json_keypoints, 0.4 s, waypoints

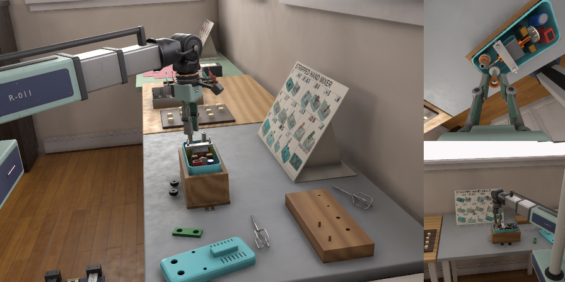R 579 352 164, 0 0 -100, -56 -83 0, 22. Base. Camera 493 -791 562, 12 93 -36, 99 -14 -5
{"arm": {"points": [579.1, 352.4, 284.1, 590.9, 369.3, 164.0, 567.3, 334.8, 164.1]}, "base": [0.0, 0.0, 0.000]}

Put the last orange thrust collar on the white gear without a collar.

{"arm": {"points": [579.8, 352.2, 274.3, 589.4, 366.0, 154.2, 570.2, 337.9, 154.3]}}
